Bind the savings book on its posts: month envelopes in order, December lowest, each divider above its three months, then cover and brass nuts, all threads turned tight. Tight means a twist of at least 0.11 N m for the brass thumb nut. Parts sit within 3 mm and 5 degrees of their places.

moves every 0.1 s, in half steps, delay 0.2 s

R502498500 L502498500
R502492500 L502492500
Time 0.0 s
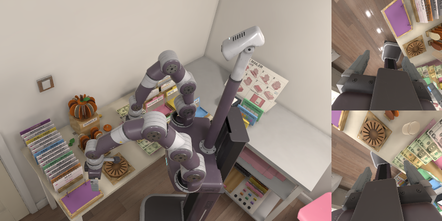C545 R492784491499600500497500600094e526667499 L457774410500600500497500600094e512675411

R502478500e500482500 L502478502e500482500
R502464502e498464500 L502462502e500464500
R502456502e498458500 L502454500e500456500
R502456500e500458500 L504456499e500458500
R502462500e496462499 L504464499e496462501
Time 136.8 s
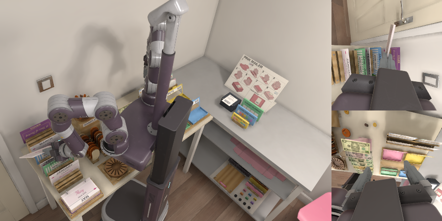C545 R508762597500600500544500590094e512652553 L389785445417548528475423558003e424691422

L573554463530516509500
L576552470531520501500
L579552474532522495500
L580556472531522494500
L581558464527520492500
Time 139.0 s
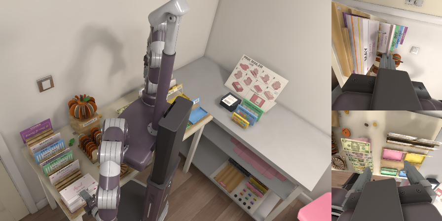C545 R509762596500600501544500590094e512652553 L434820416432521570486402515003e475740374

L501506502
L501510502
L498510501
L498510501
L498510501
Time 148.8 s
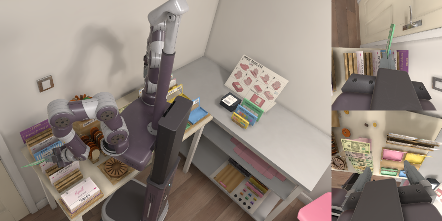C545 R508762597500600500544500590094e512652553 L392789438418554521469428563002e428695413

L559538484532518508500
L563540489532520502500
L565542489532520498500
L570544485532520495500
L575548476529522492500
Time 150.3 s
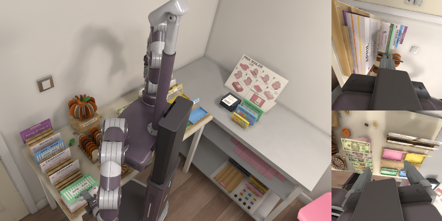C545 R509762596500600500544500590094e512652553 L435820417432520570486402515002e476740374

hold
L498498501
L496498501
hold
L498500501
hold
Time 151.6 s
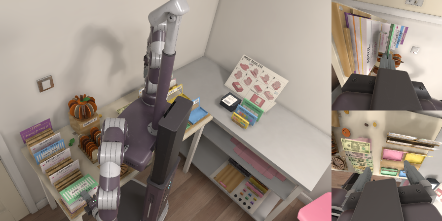C545 R509762596500600500544500590094e512652553 L435821416432521570486402515002e475742374

L500510503
L500510500
L500510500
L498510501
L498510501
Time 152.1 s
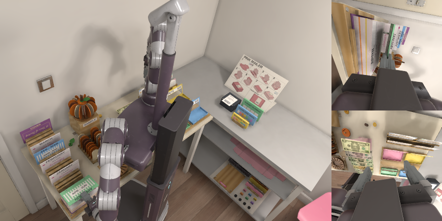C545 R509762596500600500544500590094e512652553 L435825416432521570486402515002e475745375

L500512503
L500510503
L498510501500500500510
hold
hold
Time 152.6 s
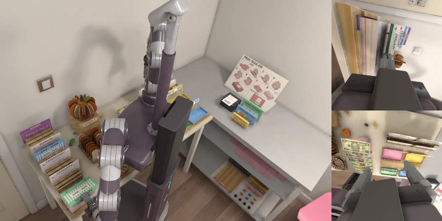C545 R509762596500600501544500590094e512652553 L435828416432521570486402515002e475748375

hold
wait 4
L501500502
hold
hold
L508496494
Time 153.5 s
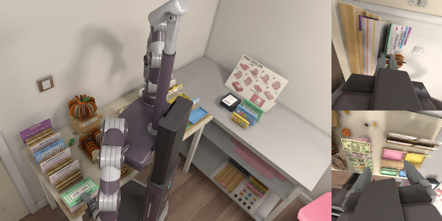C545 R509762596500600501544500590094e512652553 L435828416432521570486402515012e475748376

L516494485
L519492479
L519490482
L501476504499500498500
L475458527496498498500
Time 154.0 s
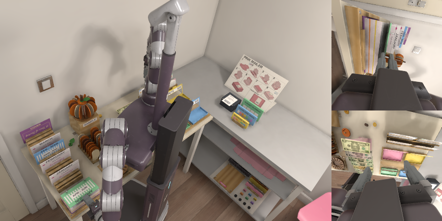C545 R509762596500600501544500590094e512652553 L439827412432521570486402515012e479747375

L449436545490494500500
L431420555482490504500
L416416551475484504500
L408420542471478505500
Re500502500 L410430531467476506500e414410555
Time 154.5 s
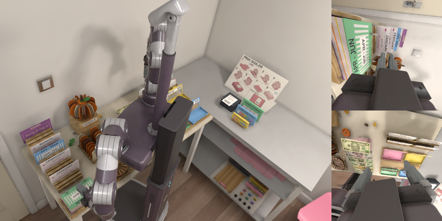C545 R509762596500600501544499590094e512652553 L424810423426529561485405527012e467725376

L415440521462476504500
L420448518460478498500
L424456520459478494500
L431464532462482487500
L436472548466486476500
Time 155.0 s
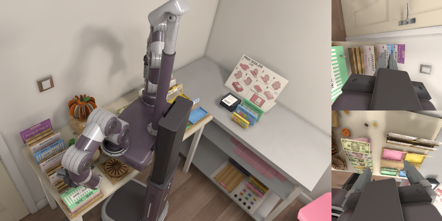C545 R508762596500600501544499590094e512652553 L401794430417546532476420555012e440701397

L445482569474492467500
L454490587482496461500
L465502594488498459500
L472512594494500457500
L479520586495502455500
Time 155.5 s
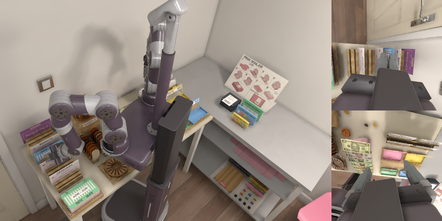C545 R508762597500600501544499590094e512652553 L387791450435575513451446568012e424679441

L482524580494502454500
L483526575494502454500
L481528569494502454500
Re500502500 L471526564491502456500e450530547
L462524558489502457500
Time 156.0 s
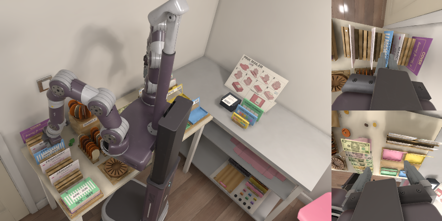C545 R508762597500600500544500590094e512652553 L381798472473596508434475571012e419677460

L462518548490502465500
L466510532494500477500
L480502513497500490500
hold
L503498498
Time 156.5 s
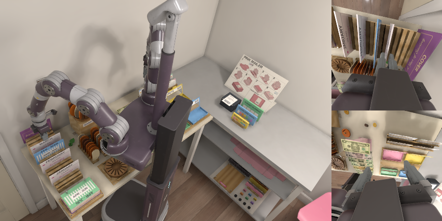C545 R508762597500600500544500590094e512652553 L371802484500600500431500573012e409688468

hold
hold
hold
hold
L502498496
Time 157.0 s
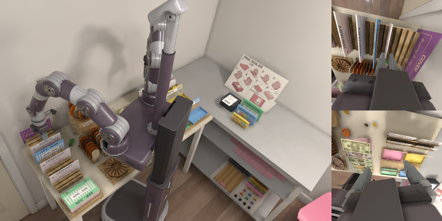C545 R508762597500600500544500590094e512652553 L371802484500600500431500573012e409688468

L503498495
hold
hold
hold
L502516499
L503532500
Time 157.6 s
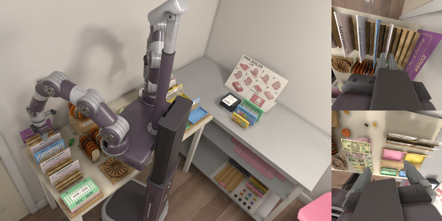C545 R508762597500600500544500590094e512652553 L371802483499600500431500573012e409688468

L503534500
L502528499
L502520499
L503512498500500500488
L503504498
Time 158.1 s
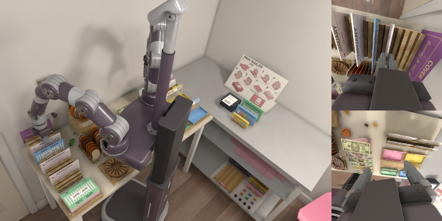C545 R508762597500600500544500590094e512652553 L371810483500600500431500573012e406694469

L502502499
hold
hold
hold
hold
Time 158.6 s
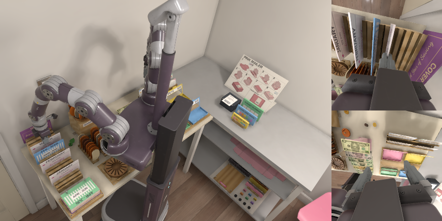C545 R508762597500600500544500590094e512652553 L372811483500600500431500573003e406695469

L502484499
L502466499
L502444496
L502428496501500502500
L503420498
L503418498501500502500
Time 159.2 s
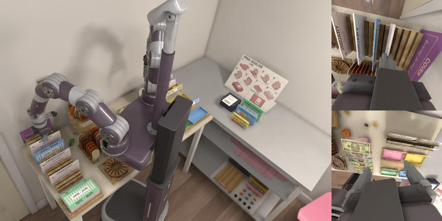C545 R508762597500600500544500590094e512652553 L372802483499600500431499573003e410686468

L499430498505500506500
L498444497507500512500
L503456490508500519500
L509464483507498525500
L514466476508498529500
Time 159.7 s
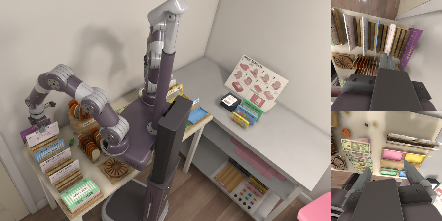C545 R508762597500600500544500590094e512652553 L371784483491600504432491572003e419672463

L518468471509500531500
L517472464509500534500
L516480459507498535500
L515488455506498536500
L514494450506500536500e510500474
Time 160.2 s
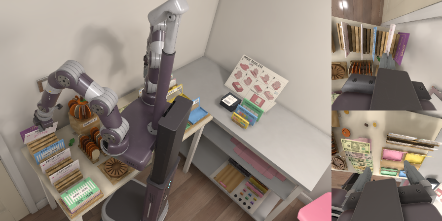C545 R508762597500600500544500590094e512652553 L375775475462592512438465570003e432663456

L515502445506500536500e497510474
L517510441506498536500e481526469
Re498498501 L522518434506498536500
L527526430506498536500
L534534427507500535500
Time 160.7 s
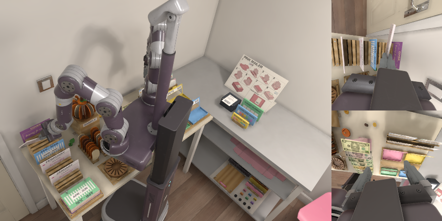C545 R508762597500600500544500590094e512652553 L380776461434573517453442567003e430668448

L540542425510502533500
L547548430517502528500
L554552439521506524500
L558550454528510519500
L564548468530514512500
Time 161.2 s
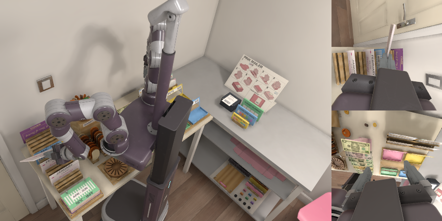C545 R508762597500600500544500590094e512652553 L391788442416549525474424559003e425697413

L567546475529518505500
L569544481530520499500
L570546483529520495500
L574548477529522492500
L576550468527522492500
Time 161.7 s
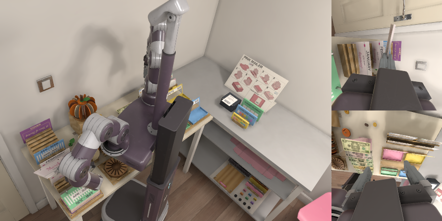C545 R509762596500600500544500590094e512652553 L408801434418531549488408538003e451720383

L576554458523520490500
L573554450518516491500
L565552443514512492500
L547542450508508494500
L530530461503504498500
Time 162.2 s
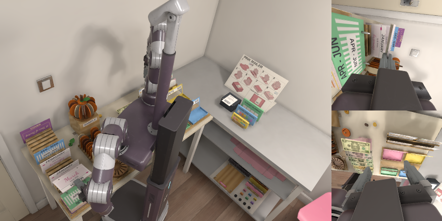C545 R509762596500600500544500590094e512652553 L429814423429521568487402518003e472736374

L514516476
hold
hold
hold
hold
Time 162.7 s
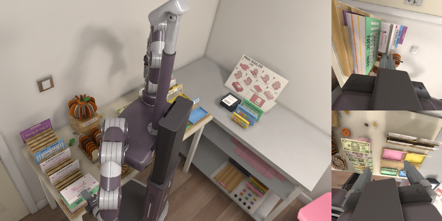C545 R509762596500600501544500590094e512652553 L435820417432520570486402515003e476740374

hold
L497500500
hold
L497498500
hold
hold
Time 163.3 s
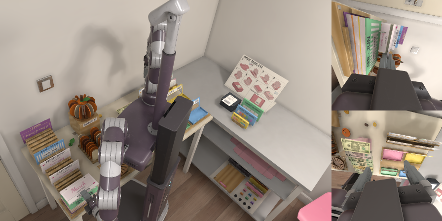C545 R509762596500600501544500590094e512652553 L435820416432521570486402515003e475740374

hold
L500502503
L500506503
L498510501
L498510501
L500510503
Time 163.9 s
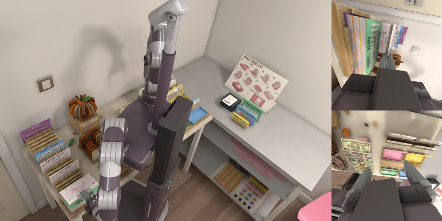C545 R509762596500600501544500590094e512652553 L435821416432521570486402515003e475741374

L500512500
L500512500
L500510503
L498510501
L498510501
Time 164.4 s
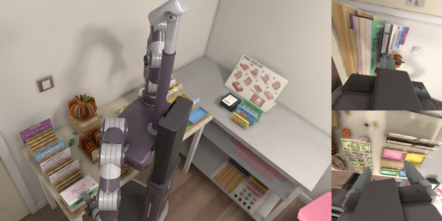C545 R509762596500600501544500590094e512652553 L435824416432520570486402515003e475744374

L500510503
L500510503
L498508501500500500510
L498504501500500500509
hold
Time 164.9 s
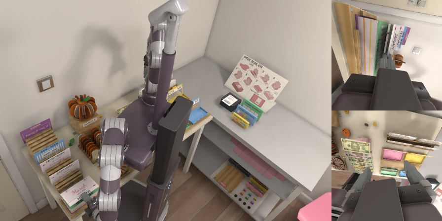C545 R509762596500600501544500590094e512652553 L435827416432521570486402515003e475747375

hold
hold
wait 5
L508498494
L517494486
L522492480
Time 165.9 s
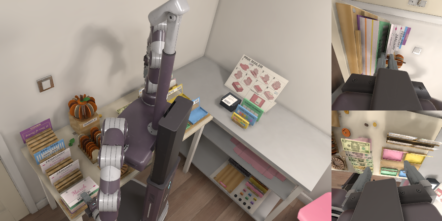C545 R508762596500600501544500590094e512652553 L435827416432521570486402515012e476747375

L519490482
L499474506499500498500
L475454533496498498500
L450430553489494499500
L428412564481490502500
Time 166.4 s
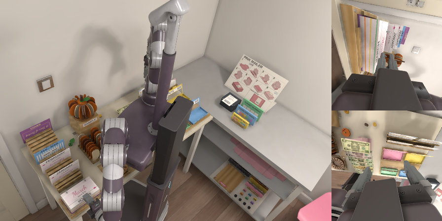C545 R509762596500600501544500590094e512652553 L437821416431522569485403517012e477740374

L413408561474484505500
L407414550467478506500
L410426538461476503500
L417442527459476499500
L423454522457476494500
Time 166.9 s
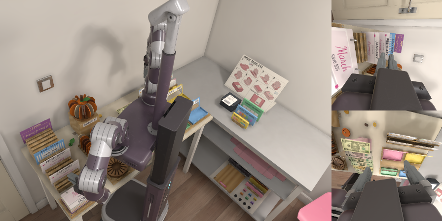C545 R508762596500600501544499590094e512652553 L416801429422535552484408537012e461717379

L433466525456478486500
L446480538461484477500
L456492550468490466500
L470506562476494460500
L482520568482498455500
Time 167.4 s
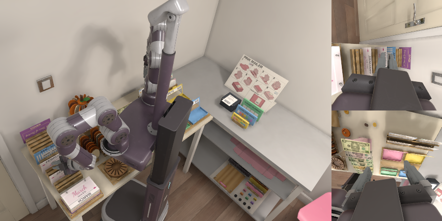C545 R508762597500600501544499590094e512652553 L396792439426564518460436565012e426688421

L491532566488498453500
L496538559490498452500
L500542551492500451500
L500544546493502449500
L491544540493502449500
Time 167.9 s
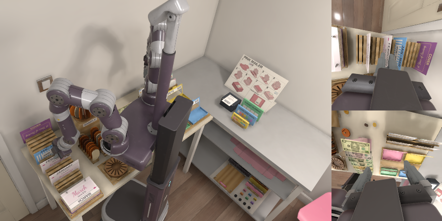C545 R508762597500600501544500590094e512652553 L394801456461592507437467571012e419679451

L483540534491502453500
L480530523493502462500
L481518515495500474500
L491506507497500487500
L497500500499500496500
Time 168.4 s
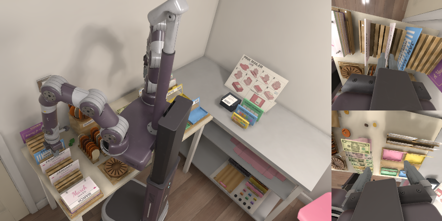C545 R508762597500600500544500590094e512652553 L389811465498600501431498572012e410687459

hold
L503498498
hold
hold
hold
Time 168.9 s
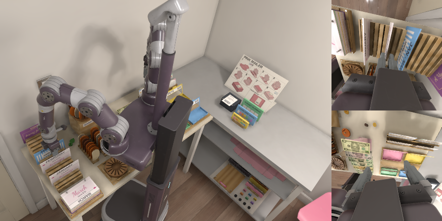C545 R508762597500600500544500590094e512652553 L388811465500600500431500572012e409687459

L503500498
hold
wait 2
L500516497
L499532496
L500534497
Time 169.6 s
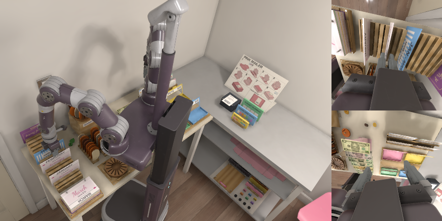C545 R508762597500600500544500590094e512652553 L389811465500600500431500572012e409689459

L499528498
L502520499
L502510499500500500488
L502504499
L502502499
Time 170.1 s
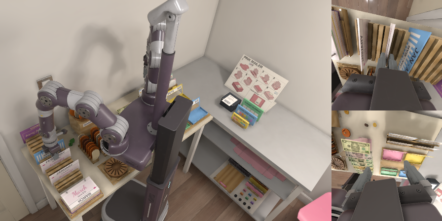C545 R508762597500600500544500590094e512652553 L388819465500600500431500572012e406695460

hold
hold
hold
hold
L502484499
L502464499
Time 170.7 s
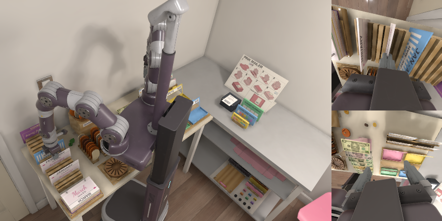C545 R508762597500600500544500590094e512652553 L388819465500600500431500572003e406695460

L503442498
L503426498
L502414499
L499414498501500502500
L496426498502500509500
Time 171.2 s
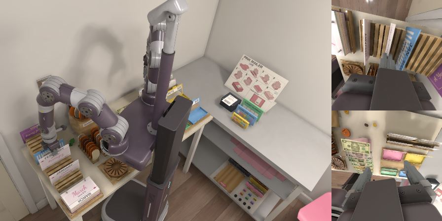C545 R508762597500600500544500590094e512652553 L388806465499600500431500572003e413681458

L493440498504500515500
L495448497506500523500
L495452494506500531500
L494458487507500535500
L494464479506500536500
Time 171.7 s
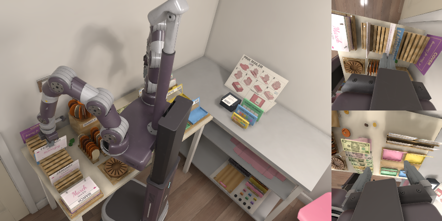C545 R508762597500600500544500590094e512652553 L387788464485599504432487572003e426667455

L493474472504500538500
L494482467504498538500
L495490461505498539500
L498498458505500539500
L504506453504500538500
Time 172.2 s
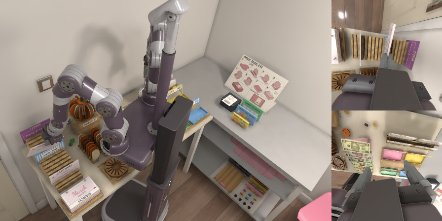C545 R508762597500600500544500590094e512652553 L385780458451587509441460570003e433664449

L509512450507500538500
L515520445510500538500
L524528443511502537500
L533536446518504532500
L542542454525506529500
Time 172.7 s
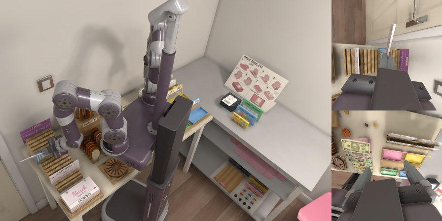C545 R508762597500600500544500590094e512652553 L387784444424564515460437567003e426681431

L551542465529510523500
L557540475531514516500
L560540483532518508500
L563540489532520502500
L568542489532522498500
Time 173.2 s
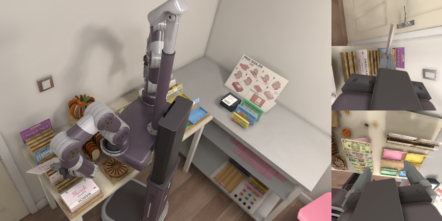C545 R508762596500600500544500590094e512652553 L400795434415539535482416550003e441709394

L572544484532522495500
L577550475529522492500
L581554464527522492500
L577556452521518491500
L569556445517514492500
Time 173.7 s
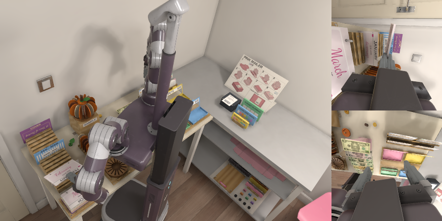C545 R508762596500600500544500590094e512652553 L420808429425526561488404526003e465728378

L553546451511510494500
L535532460505506496500
L514518476
L501506492
hold
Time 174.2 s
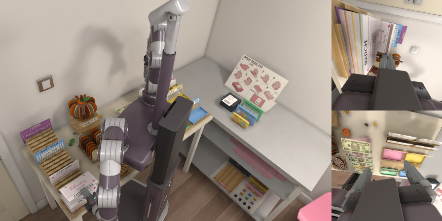C545 R509762596500600500544500590094e512652553 L436820417432520571487402515003e476740375

hold
hold
hold
L497498500
L496498501
hold
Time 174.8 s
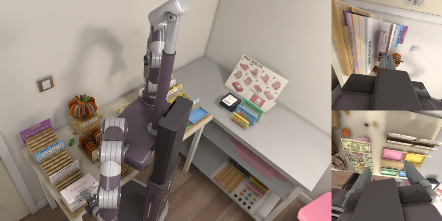C545 R509762596500600501544500590094e512652553 L435820417432521571486402515003e475740375

hold
hold
L500502500
L500506500
L498510501
L498510501
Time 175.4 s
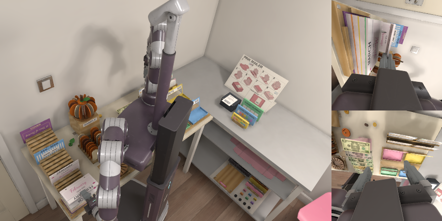C545 R509762596500600501544500590094e512652553 L435820416432521571486402515003e475740375

L498510501
L500510503
L500510503
L500510500
L500510500
